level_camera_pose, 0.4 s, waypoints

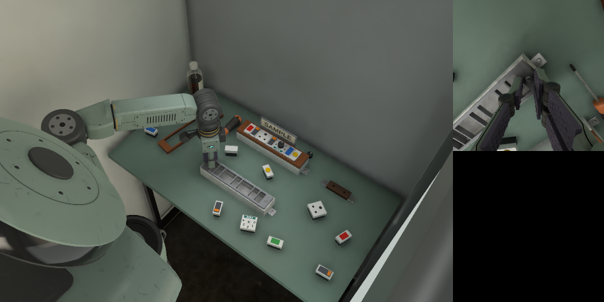R -63 1072 774, 0 100 0, -14 0 99, 16. Base. Camera 1130, -1 80 60, 100 1 0
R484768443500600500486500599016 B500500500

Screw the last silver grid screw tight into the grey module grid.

R484768443500600500482500598000
